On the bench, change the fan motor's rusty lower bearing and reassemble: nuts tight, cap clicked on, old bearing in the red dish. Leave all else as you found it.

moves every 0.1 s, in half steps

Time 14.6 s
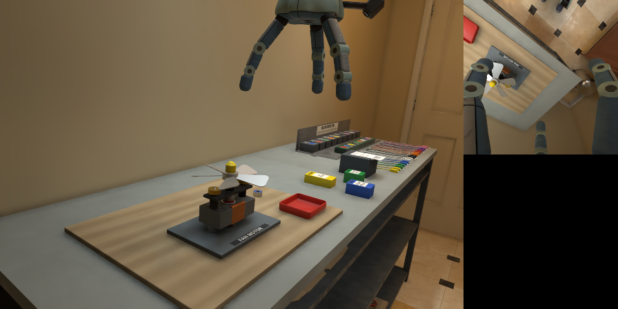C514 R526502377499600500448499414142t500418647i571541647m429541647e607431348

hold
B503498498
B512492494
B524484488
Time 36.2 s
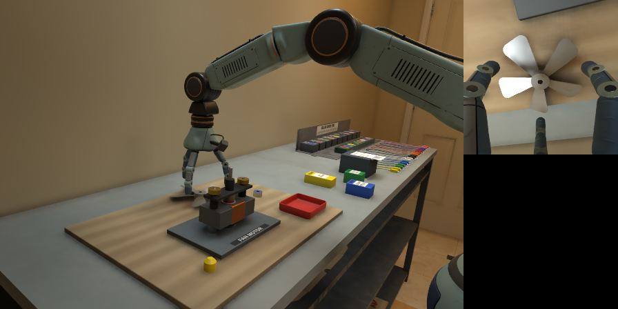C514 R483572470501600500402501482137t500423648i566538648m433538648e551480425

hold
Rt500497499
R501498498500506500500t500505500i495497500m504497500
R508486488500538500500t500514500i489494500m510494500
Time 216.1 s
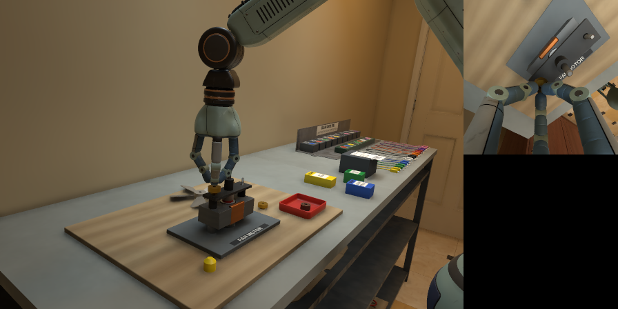C514 R495552415499600500589501454004t500488644i507504643m492505643e567444396

R500510500t500501500i500500501m500500501
R501516498500508500500t500496502i505503503m494503503
R501512498500548500500t500502499i498499499m502499499
R500508500500594500500t500498501i504502502m497502502
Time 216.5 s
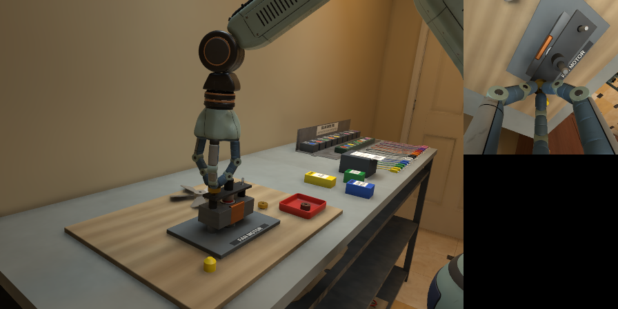C514 R495553414499600500575501434008t500486645i510504644m490506644e567445396

R500508500501616498500t500499501i504504503m496502503
R498506499501620498500t500501500i500502501m499499501
R498508499500620500500t500506498i494498498m504496498
R500508500500620500500t500509496i490496495m508493495
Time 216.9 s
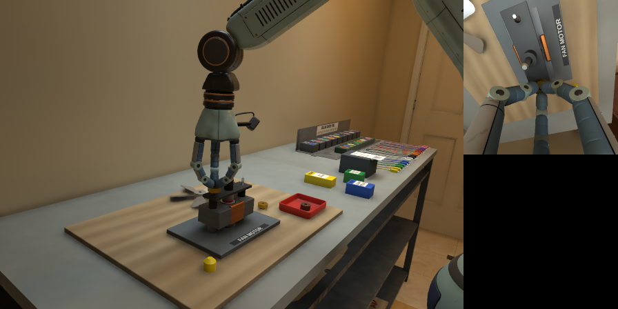C514 R495553414500600500496500400005t500488645i509503644m492506644e566445396

R500508500501622498500t500506498i492498497m506495497
R499506497501622498500t500503499i497500499m501499500
R500504496502622501500t500495503i507505504m493505504
R500504496502622501500t500494502
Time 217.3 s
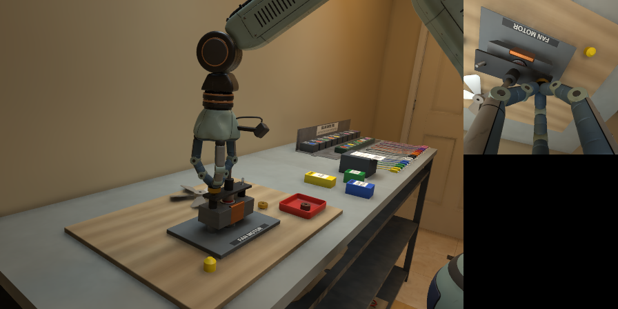C514 R495553415500600501419501441004t500488646i508503644m492504644e566445396

R499506497500620500500t500494502i506505503m494504503
R500508500500620500500t500494502i506505503m494504503
R500508500500622500500i506506503m494503503
R500508500500620500500i506507504m493503504
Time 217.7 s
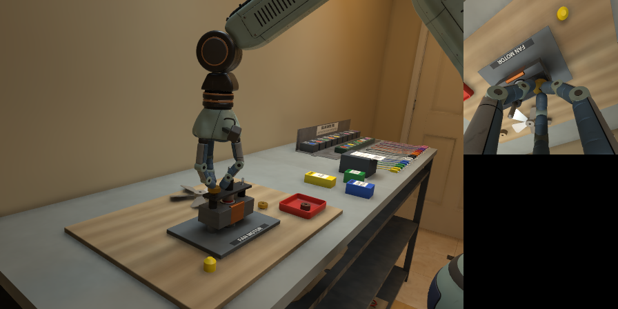C514 R495553414501600500403501525011t500482648i510504644m491507645e566445396

R500508500500622500500t500501500i507507504m492503504
R499508502500624500500t500503499i507508504m491503504
R499508502501624498500i508508504m490502504
R499508502501622498500m489502504
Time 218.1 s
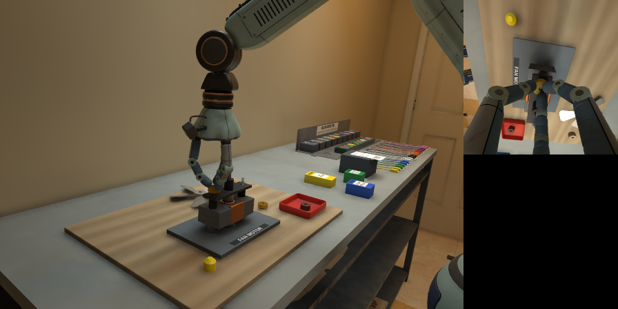C514 R495553414501600499461501592011t500484647i511506645m490507645e566445396

R499508502500622500500i508508505
R502508501500620500500m489502505
R504510502501624498500i509507505m489502505
R502510501501622498500i509507505
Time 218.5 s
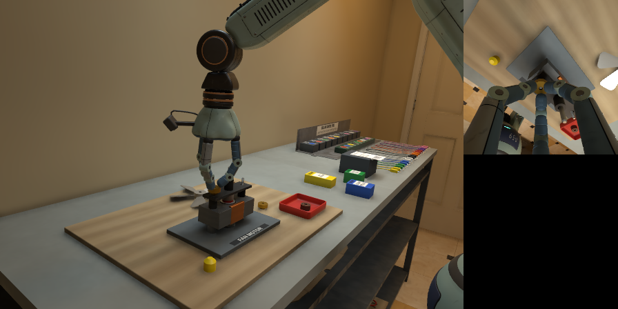C514 R494553414500600499547501588012t500485647i512507646m489507646e566445396

R502510501501622498500m489502504
R502512501500622500500m489503504
R502512501500622500500i510505504
R500512500501612498500
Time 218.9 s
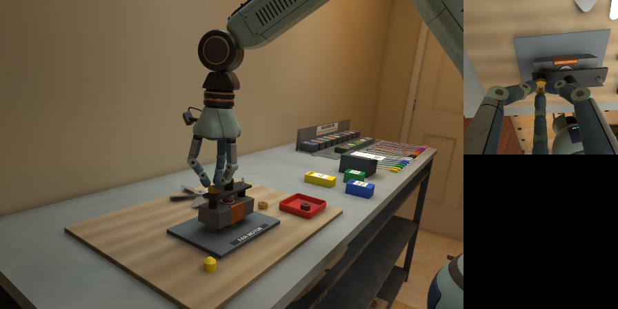C514 R495553414499600499596501529014t500485647i512509647m487507647e567445396

R501512498501570498500i510504504m490504504
Ri500498500
R500510500500506500500i495496498
Ri493496497
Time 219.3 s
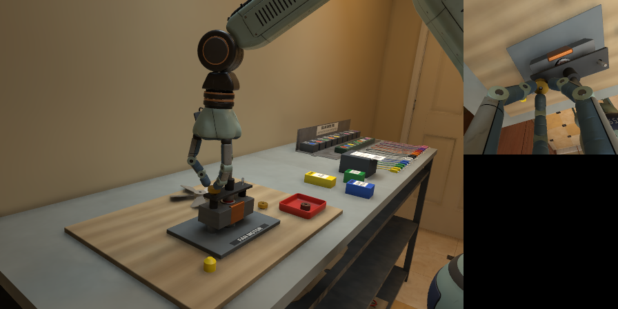C514 R495553415500600499600500498017t500485647i517510649m487507646e567445396

Ri495497497
Rm489505504
hold
R501504498
R501500498500492500500m489505505
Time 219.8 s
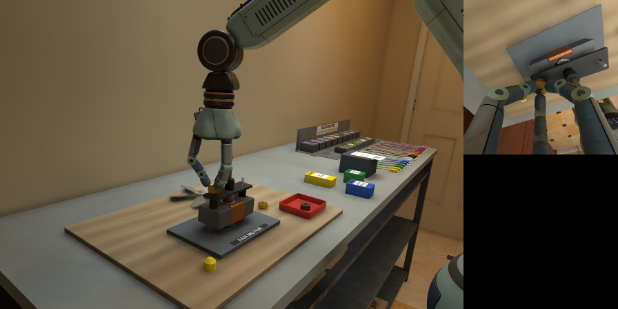C514 R495553415500600499600500498015t500485647i513508646m486507646e567445396

R501498498500450500500
R500496500500406500500m504499499
R500496500500386500500m509497497
R500498500500382500500m509496496
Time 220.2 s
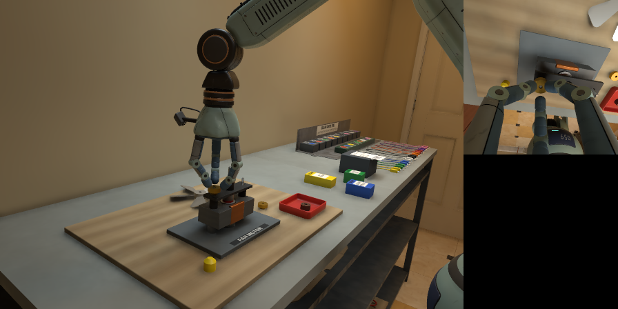C514 R495552414500600499578500562017t500485647i513508646m483509648e567445396

R500500500498380499500
R500502500498380499500
R499502502497380501500
R500500500497380501500m501500500
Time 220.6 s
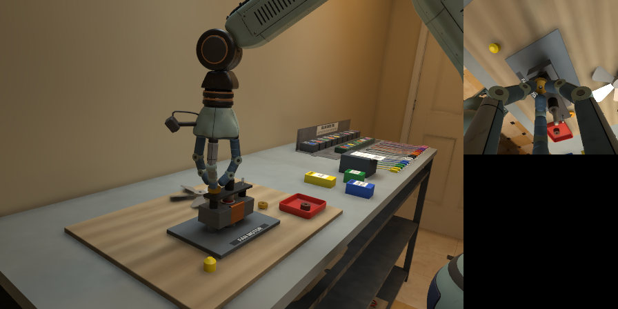C514 R495552414501600499512501599015t500485647i513508646m486508647e566445396

R500500500498380499500
R500500500500378500500
R500500500500378500500
R500500500498380499500
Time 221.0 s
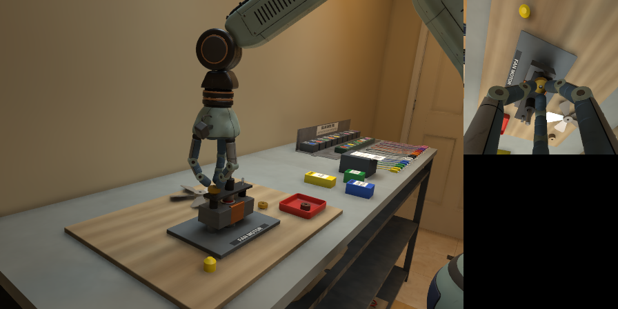C514 R495552414501600500429501571015t500485647i513508646m487508647e566445396

R500500500498382499500
R500502500498382499500
R500502500500378500500
R500500500500380500500
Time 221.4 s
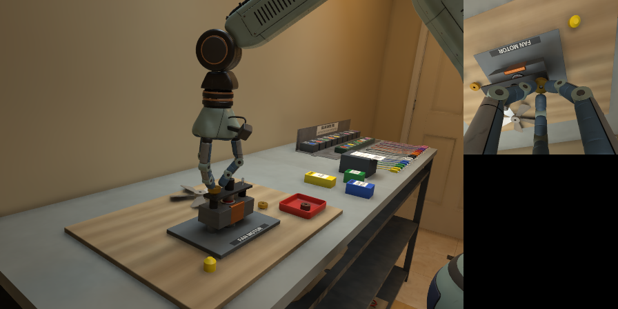C514 R495552414501600500400501490015t500485647i513508646m487508647e566445396

R500500500498380499500
R500500500498380499500
R500500500498380499500
R500500500500380500500
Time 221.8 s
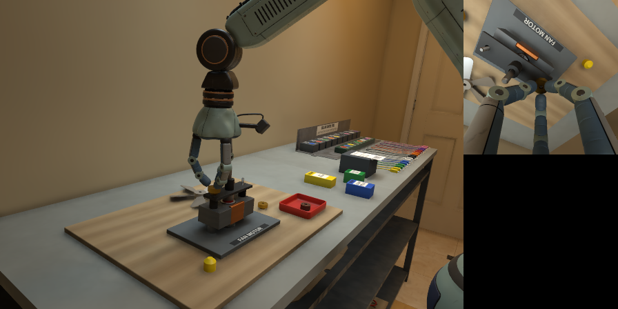C514 R495552414501600500446501416015t500485647i513508646m487508647e567445396

R500500500499380502500
R500500500497380501500
R500500500498380499500
R500502500500380500500
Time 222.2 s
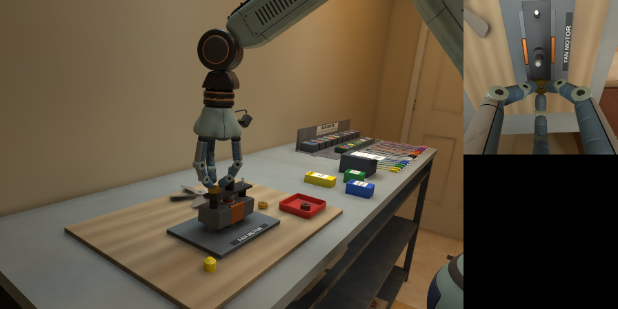C514 R495552414500600500542500409015t500485647i513508646m487508647e567445396

R500500500500380500500
R500500500500386500500
R500506500500428500500
R501512498500484500500
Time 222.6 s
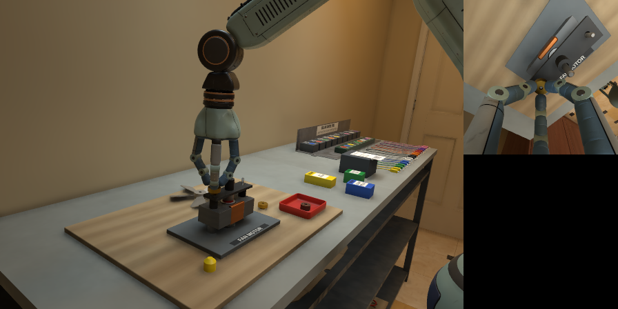C514 R495553414500600500588500453014t500485647i513508646m487507646e567445396

R500512500500546500500
R500510500500596500500
R499510502500618500500
R501510503501620498500i499500500m498500502
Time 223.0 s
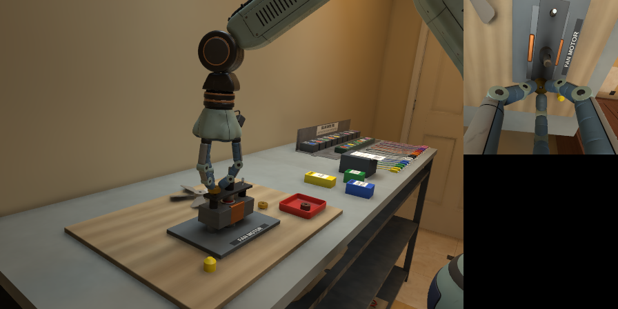C514 R494553414499600500539500408014t500485647i514508647m489508645e567445396

R501508503501626498500m497500502
R502510501503624499500
R502510501503624499500i498500500m496500503
R502510501501622498500
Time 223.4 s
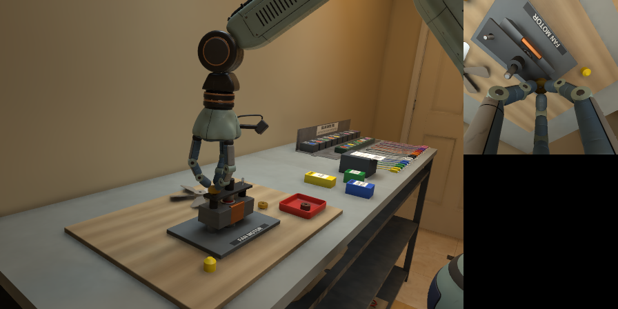C514 R494553414499600501453500412013t500485647i513507647m489508646e567445396

R502510501501624498500
R502510501501624498500m495500503
R502510501501624498500
R502510501498622499500
